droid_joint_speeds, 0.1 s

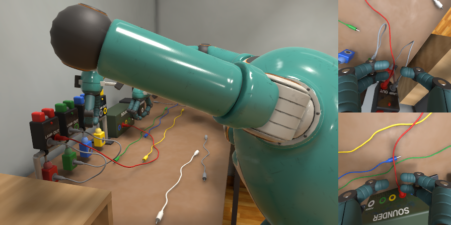R joints 109 80 -74 107 92 -85 -19, 532 -264 79, 9 -3 -100, 31 95 0, 19, tips 0 -19 129, 12 18 130, -12 17 130. L joints 137 56 -88 96 105 -96 4, 523 121 177, 4 17 -99, -45 88 13, 19, tips 0 19 129, 12 -18 131, -12 -17 131. Torso joints 343. Base. Camera 147 709 414, 25 -92 -29, -97 -26 0

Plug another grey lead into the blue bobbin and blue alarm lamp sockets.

[0.00, 0.09, 0.03, 0.28, -0.03, -0.04, 0.83, 0.85, 0.000, 0.000, 0.000, 0.000, 0.000, 0.000, 0.000, 0.000, 0.000, 0.01, 0.05, 0.00, 0.24, 0.09, 0.06, 0.87, 0.85, 0.000, 0.000, 0.000, 0.000, 0.000, 0.000, 0.000, 0.000, 0.000, 0.000, 0.000, 0.000, 0.00]
